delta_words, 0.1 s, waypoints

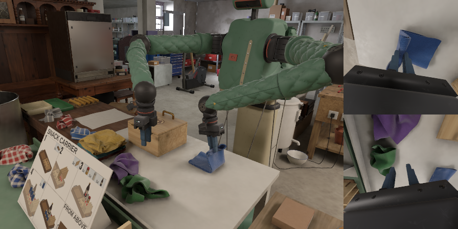R -97 434 855, 0 100 0, 38 0 93, 30. L 206 513 943, 17 97 -16, -72 24 65, 11. Camera 616, 1 35 94, 100 -2 0

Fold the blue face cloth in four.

R right 1 tipaway 0 L left 25 down 18 away 23 tipnear 5 tipright 6 close 5
